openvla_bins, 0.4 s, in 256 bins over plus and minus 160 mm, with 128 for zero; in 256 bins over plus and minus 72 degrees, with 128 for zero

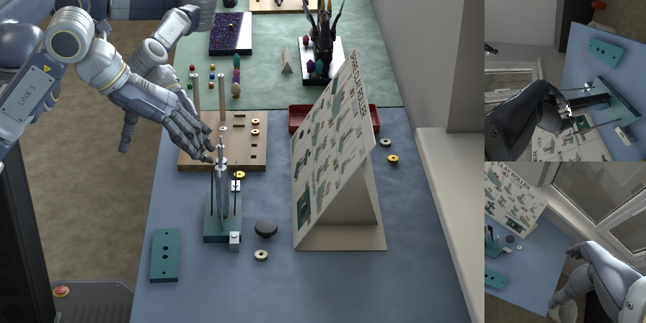R -135 -26 1313, 3 83 56, 100 -1 -3, 96, tips 15 -12 123, 21 106 124, 4 106 125, -13 107 122, -28 104 102. L -71 -19 1694, 71 61 35, 6 -55 83, 15, tips 15 -26 124, 15 -68 125, 6 -44 74, -10 -40 66, -21 -39 59. Base. Camera 1100, -3 -83 -56

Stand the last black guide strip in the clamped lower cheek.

128 128 128 128 128 128 255 128 128 128 128 128 128 128 128 128 128 128 128 128 128 128 131 131 129 128 128 128 40 128 128 128 128 128 128 128 128 128 128 128 128 128 128 128 128 128 128
